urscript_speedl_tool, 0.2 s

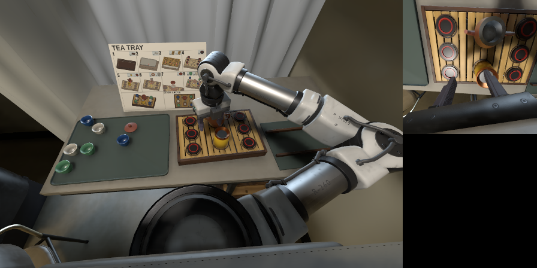R 32 458 368, 0 100 1, 93 0 37, 60. Base. Camera 604, 0 82 58, 100 0 0

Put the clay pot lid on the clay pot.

speedl(in_tool([0.132, -0.184, 0.006, 0.00, 0.00, 0.00]), a=5)
rq_move(196)
set_base([0.000, 0.000, 0.00])
